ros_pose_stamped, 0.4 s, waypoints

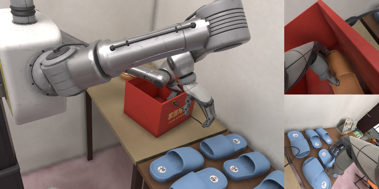R 551 -312 1039, 0 0 -100, 36 -93 0, 64, tips 12 11 134, 25 91 135, 7 91 135, -12 91 132. L 703 -31 841, -27 -15 -95, -94 -15 29, 69, tips 9 6 134, 16 -110 135, 7 -47 80, -11 -43 71. Base. Camera -97 -794 1619, 51 66 -55, 82 -56 9
right_pose: {position: {x: 0.5509, y: -0.3118, z: 1.0392}, orientation: {x: -0.983, y: -0.182, z: 0.001, w: 0.002}}
right_gripper: {position: 0.0639}
right_thumb: {thumb_x: 0.0121, thumb_y: 0.0109, thumb_z: 0.1338}
right_index: {index_x: 0.0251, index_y: 0.0912, index_z: 0.1354}
right_middle: {middle_x: 0.0067, middle_y: 0.0909, middle_z: 0.1352}
right_ring: {ring_x: -0.0116, ring_y: 0.0915, ring_z: 0.1316}
left_pose: {position: {x: 0.7028, y: -0.0311, z: 0.8407}, orientation: {x: 0.757, y: -0.634, z: -0.058, w: 0.145}}
left_gripper: {position: 0.0688}
left_thumb: {thumb_x: 0.0093, thumb_y: 0.0063, thumb_z: 0.1335}
left_index: {index_x: 0.0160, index_y: -0.1101, index_z: 0.1349}
left_middle: {middle_x: 0.0071, middle_y: -0.0473, middle_z: 0.0798}
left_ring: {ring_x: -0.0108, ring_y: -0.0434, ring_z: 0.0711}
base: {forward: 0.0000, left: 0.0000, turn_left: 0.000}

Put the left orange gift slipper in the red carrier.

right_pose: {position: {x: 0.5510, y: -0.3118, z: 1.0393}, orientation: {x: -0.983, y: -0.182, z: 0.001, w: 0.002}}
right_gripper: {position: 0.0641}
right_thumb: {thumb_x: 0.0119, thumb_y: 0.0108, thumb_z: 0.1338}
right_index: {index_x: 0.0249, index_y: 0.0908, index_z: 0.1354}
right_middle: {middle_x: 0.0066, middle_y: 0.0908, middle_z: 0.1352}
right_ring: {ring_x: -0.0115, ring_y: 0.0914, ring_z: 0.1316}
left_pose: {position: {x: 0.7042, y: -0.0226, z: 1.0000}, orientation: {x: 0.756, y: -0.637, z: -0.062, w: 0.141}}
left_gripper: {position: 0.0731}
left_thumb: {thumb_x: 0.0083, thumb_y: 0.0103, thumb_z: 0.1335}
left_index: {index_x: 0.0160, index_y: -0.1122, index_z: 0.1345}
left_middle: {middle_x: 0.0071, middle_y: -0.0473, middle_z: 0.0799}
left_ring: {ring_x: -0.0108, ring_y: -0.0435, ring_z: 0.0705}
base: {forward: -0.0001, left: -0.0001, turn_left: 0.000}
